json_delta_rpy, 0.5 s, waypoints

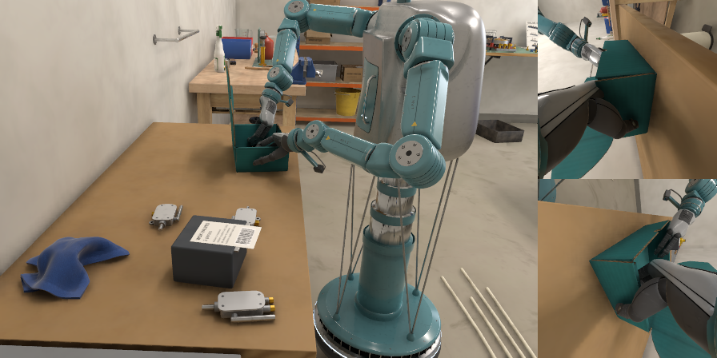R 477 -91 882, 59 -6 -80, -14 97 -18, 23, tips 14 29 123, 20 69 124, 5 66 124. L 454 130 888, 81 2 -58, -15 97 -18, 5, tips 16 -37 123, 21 -55 124, 5 -58 124. Base. Camera 415 1293 1331, 0 -92 -40, -100 -1 2

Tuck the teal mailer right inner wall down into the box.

{"right": {"position": {"x": 2.2, "y": -3.5, "z": -4.9}, "rotation": {"roll": 16.3, "pitch": 2.1, "yaw": 0.1}, "grip": 0.05, "thumb": {"thumb_x": 2.0, "thumb_y": 19.2, "thumb_z": -5.9}, "index": {"index_x": 0.4, "index_y": -18.3, "index_z": -4.5}, "middle": {"middle_x": 0.0, "middle_y": -5.8, "middle_z": -1.6}}, "left": {"position": {"x": 1.6, "y": 2.2, "z": -6.8}, "rotation": {"roll": 0.8, "pitch": -2.2, "yaw": 0.3}, "grip": 0.00, "thumb": {"thumb_x": 1.0, "thumb_y": -25.9, "thumb_z": -11.9}, "index": {"index_x": -0.7, "index_y": 13.4, "index_z": -6.3}, "middle": {"middle_x": 0.1, "middle_y": 8.8, "middle_z": -4.0}}, "base": {"forward": 0.0, "left": 0.2, "turn_left": 0.0}}
